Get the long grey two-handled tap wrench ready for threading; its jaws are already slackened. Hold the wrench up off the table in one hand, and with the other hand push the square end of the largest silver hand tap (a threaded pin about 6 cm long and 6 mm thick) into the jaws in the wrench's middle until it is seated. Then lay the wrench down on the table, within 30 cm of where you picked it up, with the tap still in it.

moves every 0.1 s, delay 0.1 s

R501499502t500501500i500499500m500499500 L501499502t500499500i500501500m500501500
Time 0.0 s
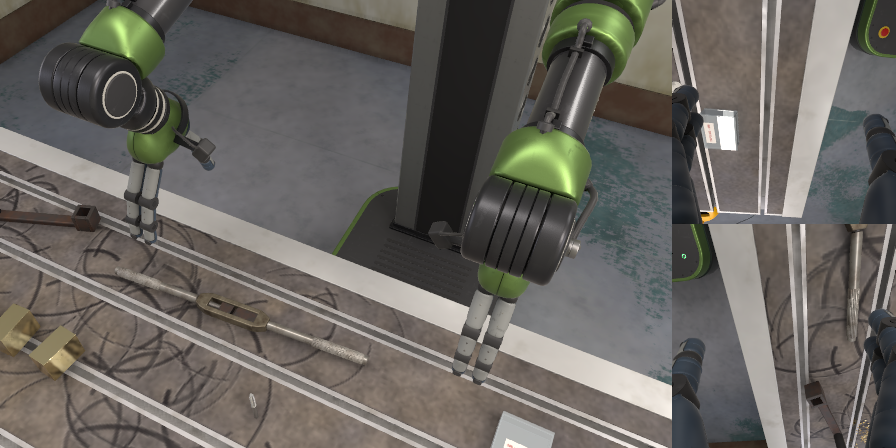C548 R446645395500600500456500410126t500425646i512574647m488574647e474559453 L546646347500600500544500590126t500575645i512426647m488426647e574559405

R501497499499502501500t500509500i500491500m500491500 L498497501499499501500t500491500i500509500m500509500
R501496495498506502500t500512500i500488500m500488500 L494495500499497503500t500488500i500512500m500512500
R501491486495513504500t500511500i500489500m500489500 L486491497497493506500t500489500i500511500m500511500
R500486478493522506500t500510499i500490499m500490499 L476486495496489511500t500489500i500511500m500511500
R500480471491530507500t500511500i500489500m500489500 L467480492494485514500t500489500i500511500m500511500
R499476468490536508500t500511500i500489500m500489500 L461476491492483517500t500489500i500511500m500511500
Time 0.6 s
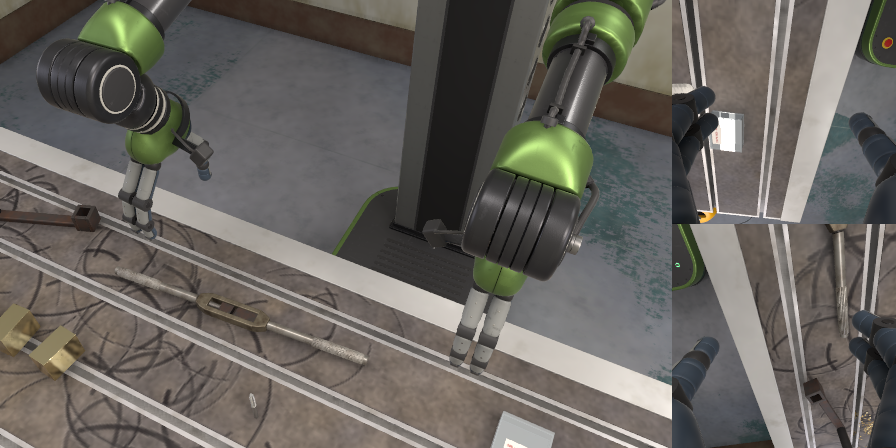C548 R446644391497600497447495415104t500438646i512560647m488560647e475560453 L542644346495600498538504592105t500562646i512440647m488440647e574560405

R500472469491540507500t500512500i500488500m500488500 L458472490491482519500t500489500i500511500m500511500
R500470472492542507500t500511500i500489500m500489500 L456470491491481520500t500489500i500511500m500511500
R502467476494542505500t500503500i500498500m500498500 L456468492491481520500t500489500i500511500m500511500
R503466479495543504500t500515498i500489499m500489499 L456467492491481520500t500489500i500511500m500511500
R504465483496543503500t500502500i500498500m500498500 L458466493491481520500t500489500i500512500m500512500
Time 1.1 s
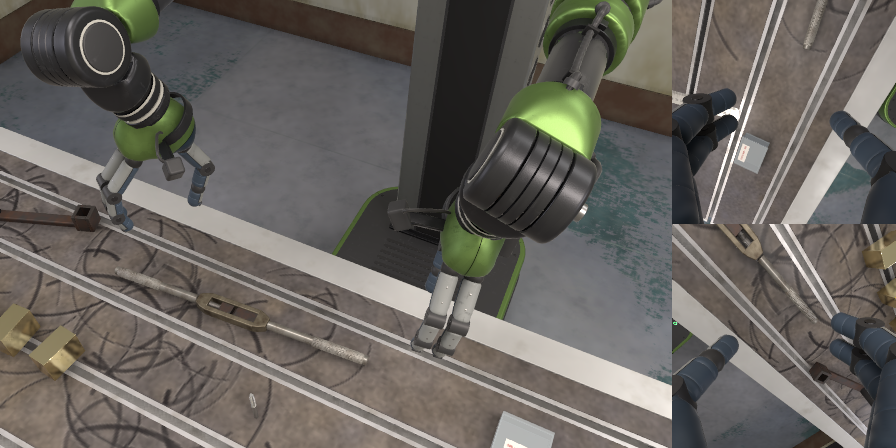C548 R446633379482598491412480457074t500454646i512545647m488545647e477561454 L524633341473594481510522597069t500544646i512458647m488458647e576566412

R506464486497543503500t500516498i500487499m500487499 L459465495492481520500t500496499i500503499m500503499
R508464490498543502500t500497500i500501500m500501500 L460464496492481520500t500485497i500512498m500512498
R510464492499543501500t500497500i500501500m500501500 L461463498492481520500t500497500i500502500m500502500
R511464495499543500500 L463463499492481520500t500485497i500512498m500512498
R512464496499543499500 L465463500493481520500t500501501i500500501m500500501
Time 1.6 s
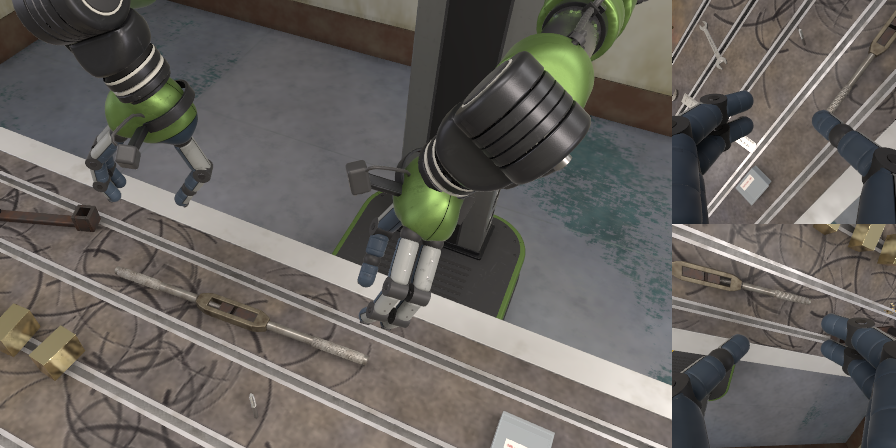C548 R448619373476597500404476512063t500460645i512540646m488540646e479563455 L508619338458582462479532593044t500530645i512469646m488469646e578571420

R514464496499544499500 L467463501493481520500t500503501
R515464497499544498500 L469462501494480521500
R517464497498543498500 L472462503494481521500
R517464497497543497500 L475462504495481521500t500501500
R517465496496543497500 L478462505495481521500
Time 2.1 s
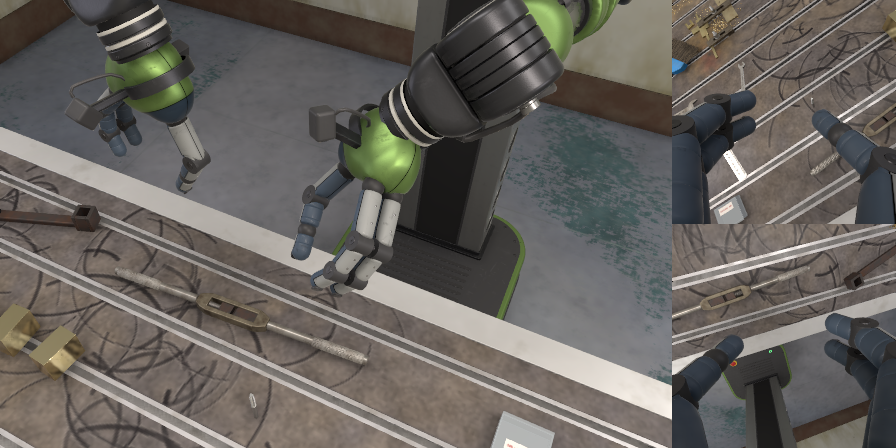C548 R453606372481598511425478563065t500458645i512541647m488541647e482565456 L495605337450566444448530580045t500532646i512470647m488470647e579576428

R517465495495543496500 L480462505495481522500
R517465494493543496500 L483462506495481522500
R516464492492542496500 L485462507496482522500
R515465491490541496500 L489462508496483522500
R513466490489539496500 L491463508496484522500
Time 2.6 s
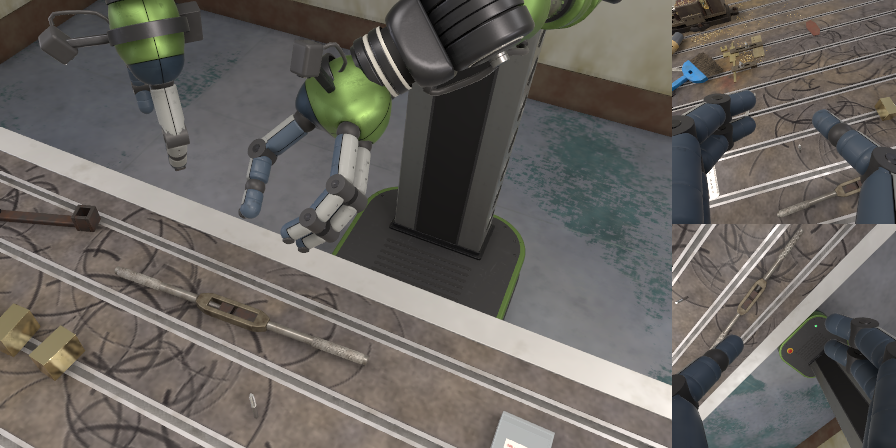C548 R459594370492599512465486593065t500458645i512541647m488541647e484566457 L488592338450550429426518564045t500532645i512469647m488469647e580579434

R511471491489533496500 L495468508496487519500
R508477493491526497500 L497475507497490515500
R505484495494517498500 L499484505498494510500
hold
L500496501499498502500
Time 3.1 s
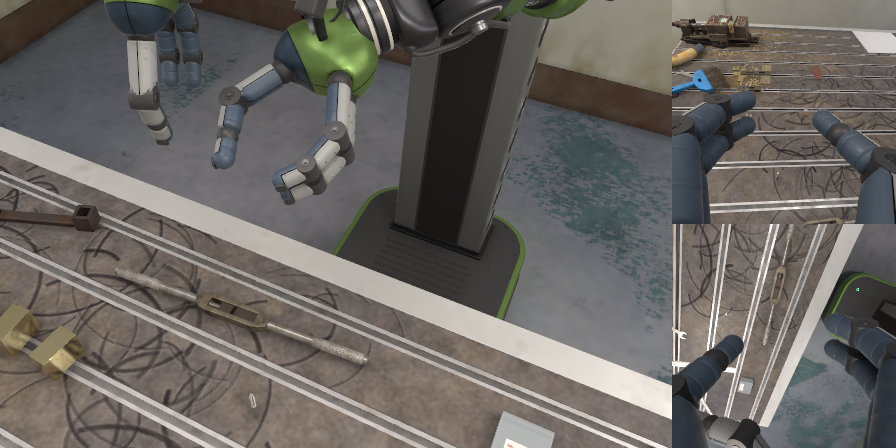C548 R463584366500600501506499600065t500458645i512541647m488541647e486567457 L486580340453536419414501550045t500532645i512469647m488469647e582581440

hold
hold
hold
hold
hold
L501499502
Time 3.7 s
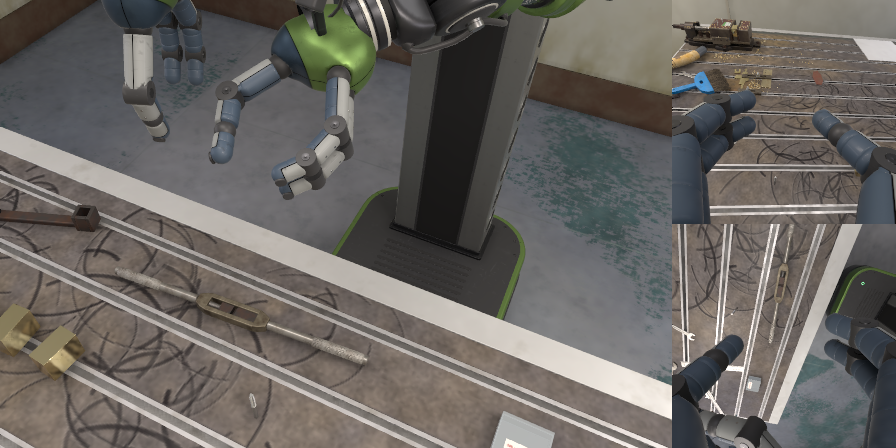C548 R463583366500600500509500600065t500458645i512541647m488541647e487567457 L486580340454534418413500549045t500532645i512469647m488469647e582581441

R501499502 L501499502
hold
L501499502
R501499502
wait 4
R501502501 L501502501
R501507501e500507499 L501507501e499507498
R501514501e500514499 L501513501e499514498
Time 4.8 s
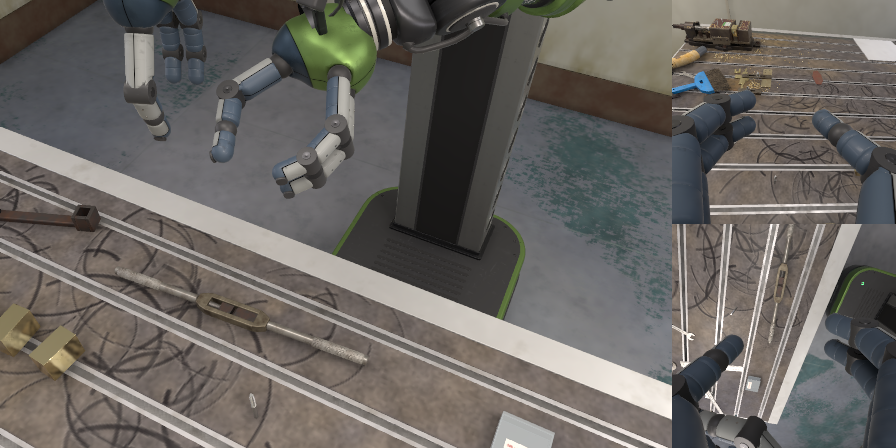C548 R463583366500600500509500600065t500458645i512541647m488541647e487567457 L486580341454534418413500549045t500532645i512469647m488469647e582581441

R501520501e499522499 L500520501e499522498
R500526501e499526499 L500526501e499526499
R500532501e500529501 L500532501e500528499
R500533501e500530501 L501534501e500529500
R501532501e500530501 L501532502e500529499
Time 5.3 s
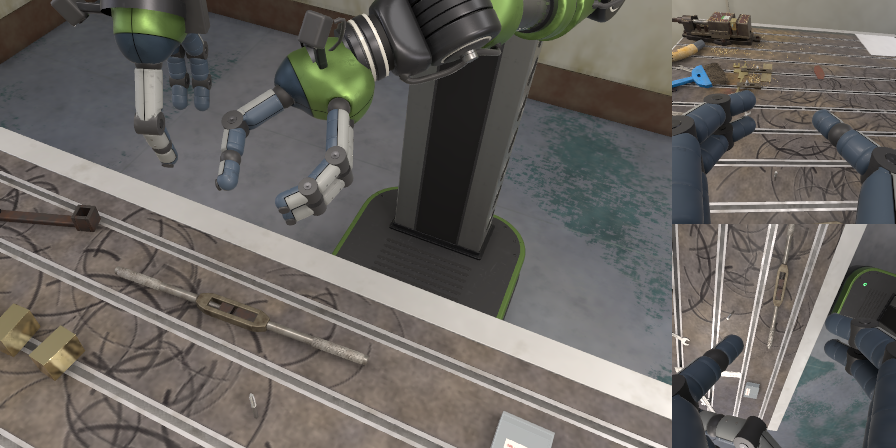C548 R463592366500600500509500600065t500458645i512541647m488541647e487574457 L486589341454534418413500549045t500532645i512469647m488469647e582589441

R501529501e500529500 L501530501e499529499
R501529501e500529499 L501529501e499529499
R501529501e500529499 L501529501e499529498
R500530501e500529500 L500530501e499529499
R500529501e500529499 L500529501e499529499
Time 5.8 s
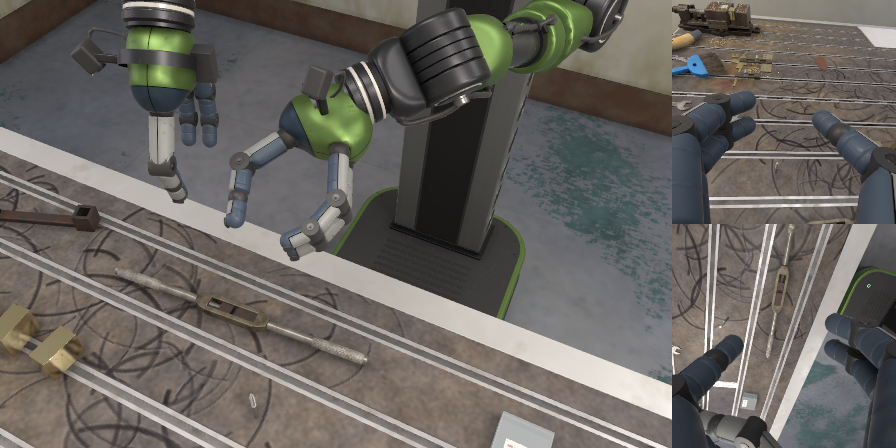C548 R463605366500600500509500600065t500458645i512541647m488541647e487588458 L486602341454534418413500549045t500532645i512469647m488469647e583602441

R500529501e500529499 L500529501e499529499
R501528501e500529499 L501527501e499529498
R501528501e500529499 L501528501e499529499
R501528501e500529499 L501528501e499529499
R501529501e500529499 L501529501e499529499
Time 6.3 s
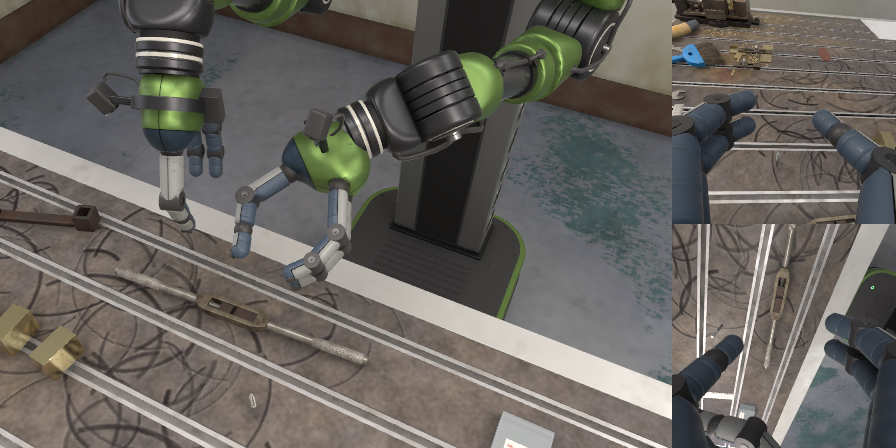C548 R463617366500600500509500600065t500458645i512541647m488541647e487599458 L486613341454534418413500549045t500532645i512469647m488469647e583613441

R501529501e500529499 L501529501e499529499
R500528501e500529499 L500528501e499529499
R500528501e499529499 L500528501e499529499
R500528501e499529499 L500529501e499529499
R501528501e500529499 L501528501e499529499
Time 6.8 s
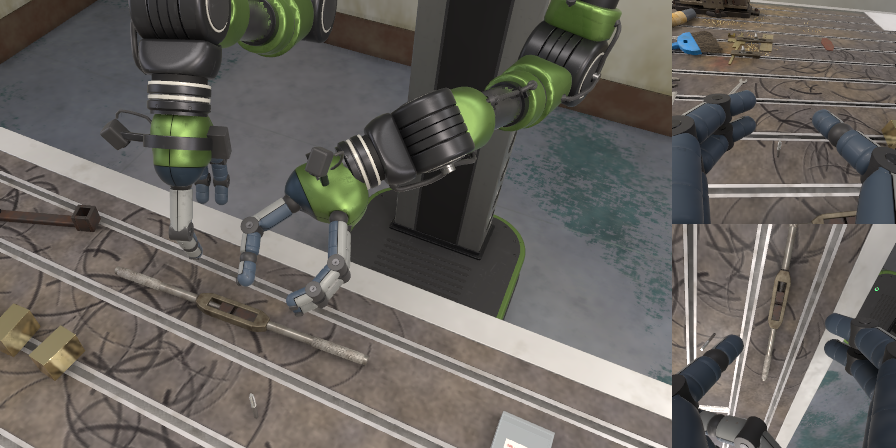C548 R463628366500600500509500600065t500458645i512541647m488541647e487611458 L486625341454534418413500549045t500532645i512469647m488469647e583625441

R501528501e500529499 L501528501e499529499
R501526501e500528499 L501526501e499529498
R501522501e499527497 L501522501e498528498
R500515501e499520497 L500516501e498522498
R500509501
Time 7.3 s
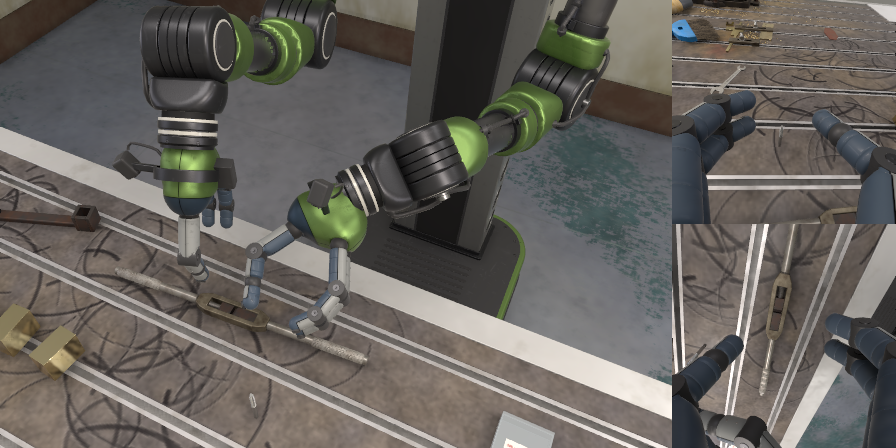C548 R463637366500600500509500600065t500458645i512541647m488541647e487619457 L486634341454534418413500549045t500532645i512469647m488469647e583634441

hold
hold
R501500501
R501500501
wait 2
R501505500 L498509500495498503500t500492500i500509500m500509500
